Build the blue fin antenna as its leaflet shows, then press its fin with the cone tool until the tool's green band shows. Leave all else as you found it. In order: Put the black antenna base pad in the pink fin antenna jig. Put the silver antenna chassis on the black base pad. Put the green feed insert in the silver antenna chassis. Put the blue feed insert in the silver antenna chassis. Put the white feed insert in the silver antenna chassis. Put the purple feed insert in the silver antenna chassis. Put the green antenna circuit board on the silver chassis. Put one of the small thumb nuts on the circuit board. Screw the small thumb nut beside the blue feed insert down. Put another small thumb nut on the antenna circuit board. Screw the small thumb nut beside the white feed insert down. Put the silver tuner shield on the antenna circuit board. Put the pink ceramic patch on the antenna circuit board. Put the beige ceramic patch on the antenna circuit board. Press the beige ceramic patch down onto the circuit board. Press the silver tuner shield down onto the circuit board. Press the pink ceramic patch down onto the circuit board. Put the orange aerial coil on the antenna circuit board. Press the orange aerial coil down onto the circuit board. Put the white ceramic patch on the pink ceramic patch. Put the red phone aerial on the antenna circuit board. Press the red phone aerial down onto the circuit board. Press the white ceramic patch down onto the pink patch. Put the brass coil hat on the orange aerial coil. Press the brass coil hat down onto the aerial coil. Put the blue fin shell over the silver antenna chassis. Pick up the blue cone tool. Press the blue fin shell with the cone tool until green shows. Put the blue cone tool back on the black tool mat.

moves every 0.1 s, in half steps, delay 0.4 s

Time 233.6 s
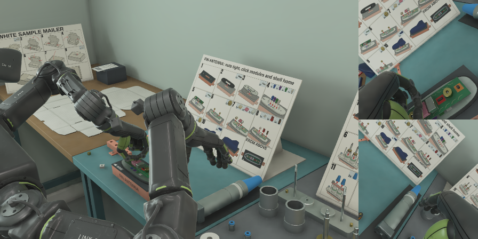C524 R503623457501600501569499573096t515488623i521606624m504606625r487607622l472604602e486609369 L459647516501600500420501440000t517460606i521451607m506455563r490457556l478458551e395596564

Lm500501504r500501503
Lr500501503l501501503
Lm500500502
L498510501t501497500i500502500m500500502
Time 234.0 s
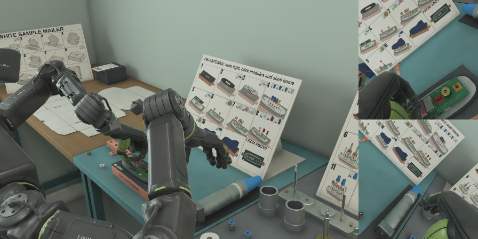C524 R503623456501600501569499573096t515488623i521606624m504606625r487607622l472604602e486609369 L459647515503600500420502440000t516461605i520450606m506455564r490458557l478459552e395596564

L500480497t501503501i499494501m500500502r500501503l500500502
L511462485500504503500t501510503i498485502m500499504r500502504
L526458464500508500500t501512501i498483501m500499504
L538474443500510500500t500511502r500501503l500500502
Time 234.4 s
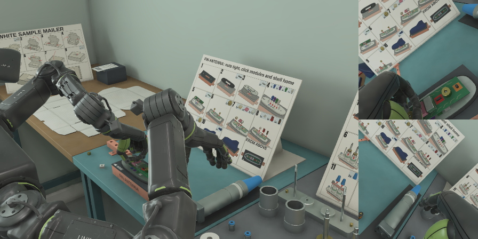C524 R503623457501600501569499573096t515488623i521606624m504606625r487607622l472604602e486609369 L459647515502600500420502440000t516461605i520450606m506456567r490458560l479460554e395595564

L549488427500512500500m500500502e559486445
L557498422500514500500t500502500m500501503r500500502e562492440
L558504420500516500500r500499501l500500501e561500438
L556510420499516498500t500500499e558510438
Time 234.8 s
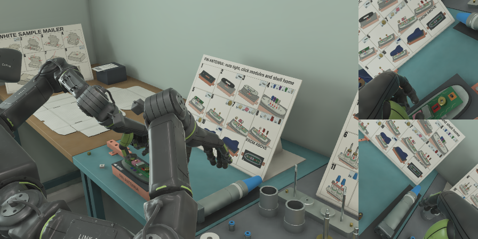C524 R503623457501600501569499573096t515488623i521606624m504606625r487607622l472604602e486609369 L464641508500600500417500444012t517472607i518434608m506455571r490460564l478460556e401592559

L554516421500516497500t500500499e553512437
L548524430499514498500l500501501
L540532443499512498500
L526536461499508498500
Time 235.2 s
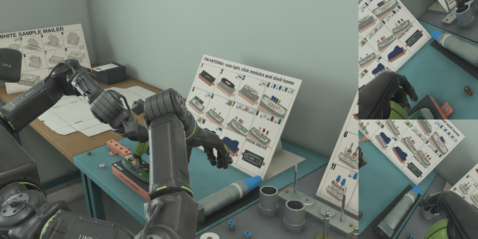C524 R503623457501600501569499573096t515488623i521606624m504606625r487607622l472604602e486609369 L477642491500600500411500453014t517474607i517432608m506456574r490460566l478460558e414592545

L511536482l501500501
L502526496
L497512500
L497502500
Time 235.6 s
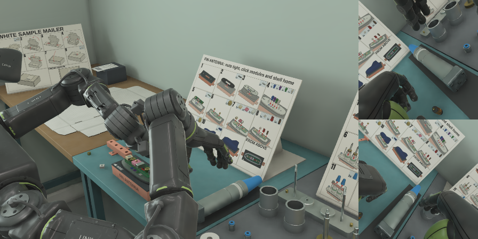C524 R503623457501600501569499573096t515488623i521606624m504606625r487607622l472604602e486609369 L487648478500600500408500462014t517474606i517432608m506456574r490460566l478461559e423596535

hold
hold
L497512502500502500500
L497524502
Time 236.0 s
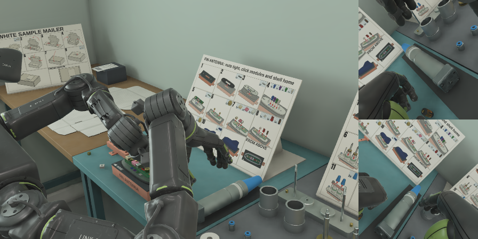C524 R503623457501600501569499573096t515488623i521606624m504606625r487607622l472604602e486609369 L487652478500600500408500462014t517474606i517432608m506456574r490460566l479460560e424598534

L496524501e507530502
L497516500e507532502
Le504518499
L498500501
hold
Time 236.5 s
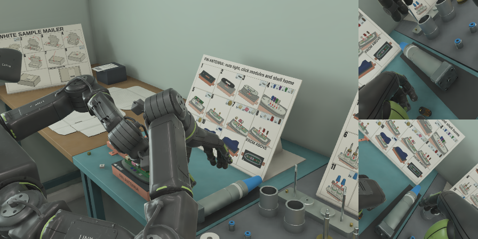C524 R503623457501600501569499573096t515488623i521606624m504606625r487607622l472604602e486609369 L487656478500600500407500463014t517474606i517432608m506456574r490460566l479460560e424602535

hold
Lt500495500i500505500
hold
Li500505500
Li501505500
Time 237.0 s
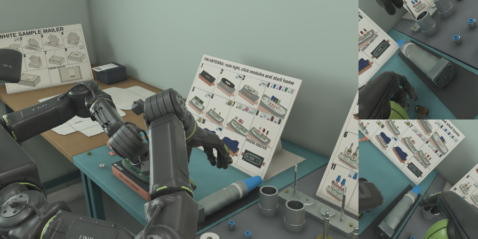C524 R503623457501600501569499573096t515488623i521606624m504606625r487607622l472604602e486609369 L487658478500600500407500463014t517474606i517432608m506456574r490460566l479460560e425604535

Lt500499500i501505500
Lt500499500i501505500
Lt500498500i500505500
Lt500497500i500505500
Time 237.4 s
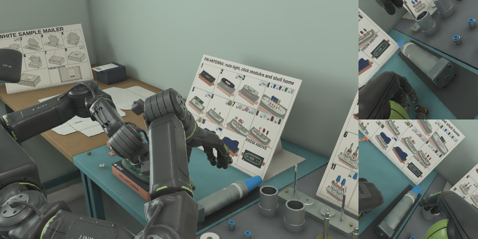C524 R503623457501600501569499573096t515488623i521606624m504606625r487607622l472604602e486609369 L487658478500600500407500463007t517469606i518438608m506456574r490460566l479460560e425604535

Lt500496500i500503500
L497498500t500499499i500502498
Lt501497498i501504497m500500497r500500497l500500498
Lt501497497
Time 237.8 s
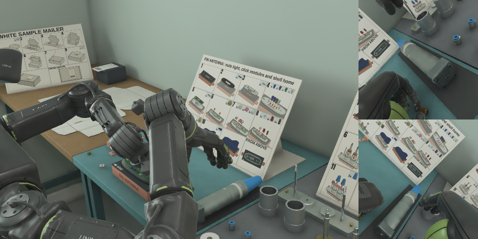C524 R503623457501600501569499573096t515488623i521606624m504606625r487607622l472604602e486609369 L487658478500600500407500463003t517467607i518443609m507456574r490460566l479460560e425604535

L497494500t501495498i501505498m500500497l501500497
L497488500m500500497r500500497l501500497
L498482501m500500497
L498478501i501505497m500500497r500500497l500500498
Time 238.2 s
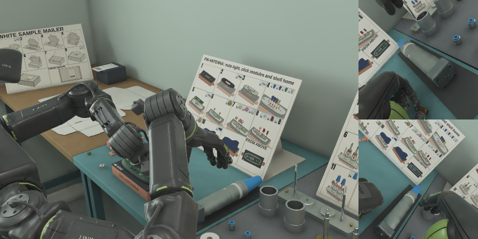C524 R503623457501600501569499573096t515488623i521606624m504606625r487607622l472604602e486609369 L487658478500600500407500463001t518466606i519444608m507456572r490460564l479460558e425604535

L497480502t500496498m500500497r500500497l500500498
hold
L497496500m500500497r499499497l500499498
hold
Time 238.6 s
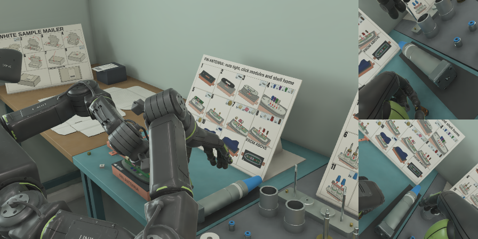C524 R503623457501600501569499573096t515488623i521606624m504606625r487607622l472604602e486609369 L487655478500600500407500463001t518466606i519444608m507456569r491460561l479460555e425603535

Lm500500497l500499498
L493492508
L484480522m500499498r500499499l500499498
L473466537
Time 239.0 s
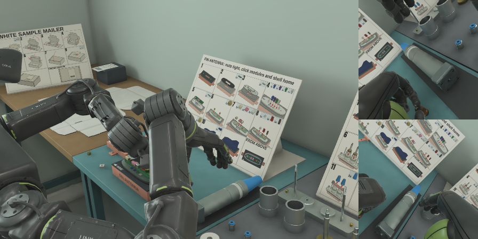C524 R503623457501600501569499573096t515488623i521606624m504606625r487607622l472604602e486609369 L487653478500600500407500463001t518466606i519444608m507456565r490459558l479459553e424602535

L462456553499500498500
L456450562r500498499
L452450567e446474559
L456460562500500500500
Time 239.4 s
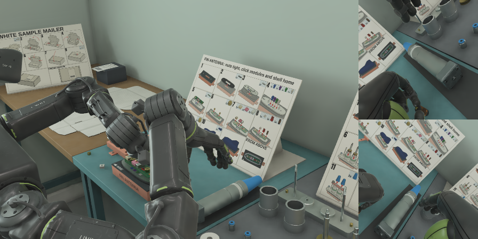C524 R503623457501600501569499573096t515488623i521606624m504606625r487607622l472604602e486609369 L484650482500600500407500463001t518466606i519444608m507455563r490458556l478458551e422601539

L463472551
L471492536
L483512520
L491518509
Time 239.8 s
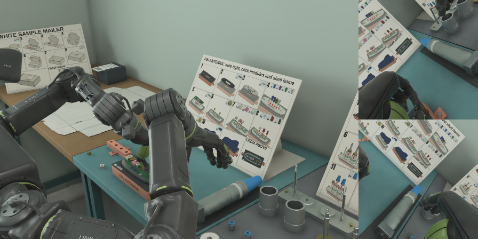C524 R503623457501600501569499573096t515488623i521606624m504606625r487607622l472604602e486609369 L475640495501600499407501463001t518466606i519444608m507455563r490457556l478458551e410596552

hold
L498500501
hold
hold
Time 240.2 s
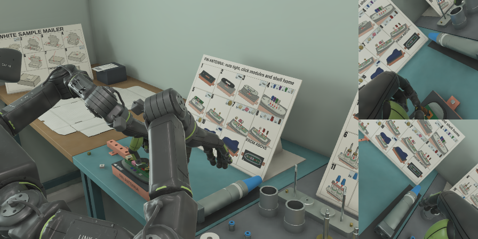C524 R503623457501600501569499573096t515488623i521606624m504606625r487607622l472604602e486609369 L471641501501600499407501463001t518466606i519444608m507455563r490457556l478458551e406598557

L497502500499500498500
L496504501
L497504502
L497504502
L498502504
